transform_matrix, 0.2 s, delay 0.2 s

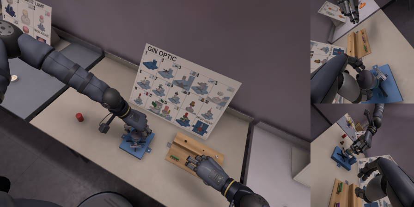R 455 -196 1032, 31 37 -87, 5 91 40, 24, tips 15 27 124, 24 66 126, 6 66 126, -10 40 66, -21 39 60. L 453 69 1000, 0 1 -100, -31 95 1, 56, tips 15 -11 124, 24 -83 126, 6 -82 125, -10 -40 66, -21 -39 59. Camera 216 -89 1647, 53 22 -82, 53 -84 12
right matrix: -0.948 0.052 0.314 0.455 0.173 0.913 0.370 -0.196 -0.267 0.405 -0.874 1.032; gripper: 0.024; thumb: 0.015 0.027 0.124; index: 0.024 0.066 0.126; middle: 0.006 0.066 0.126; ring: -0.010 0.040 0.066; little: -0.021 0.039 0.060
left matrix: -0.949 -0.314 -0.001 0.453 -0.314 0.949 0.007 0.069 -0.002 0.007 -1.000 1.000; gripper: 0.056; thumb: 0.015 -0.011 0.124; index: 0.024 -0.083 0.126; middle: 0.006 -0.082 0.125; ring: -0.010 -0.040 0.066; little: -0.021 -0.039 0.059

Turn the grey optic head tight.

right matrix: -0.948 0.052 0.314 0.455 0.172 0.913 0.370 -0.196 -0.268 0.405 -0.874 1.032; gripper: 0.023; index: 0.024 0.066 0.125; little: -0.021 0.039 0.059
left matrix: -0.763 -0.646 -0.007 0.452 -0.646 0.763 0.001 0.068 0.005 0.005 -1.000 1.000; thumb: 0.015 -0.012 0.124; ring: -0.010 -0.041 0.065
